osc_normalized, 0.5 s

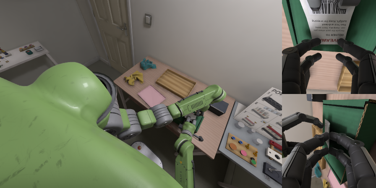R 478 -64 110, 88 8 -47, -46 -10 -88, 0, tips 18 -5 147, 18 6 147, -18 5 146, -18 -7 146. L 567 -54 106, 9 1 -100, -9 100 0, 33, tips 18 24 147, 18 -24 146, -18 -24 147, -18 24 146. Base. Camera 86 48 763, 42 37 -83, 66 -75 0

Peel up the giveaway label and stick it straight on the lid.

[0.000, -0.009, -0.001, 0.000, 0.000, 0.000, 1.00, 0.000, 0.000, 0.000, 0.000, 0.000, 0.000, 0.000, 0.000, 0.000, 0.000, 0.000, 0.000, 0.000, -0.005, 0.000, 0.000, 0.000, 0.000, 0.48, 0.000, 0.000, 0.000, 0.000, 0.000, 0.000, 0.000, 0.000, 0.000, 0.000, 0.000, 0.000, 0.000, 0.000, 0.000]
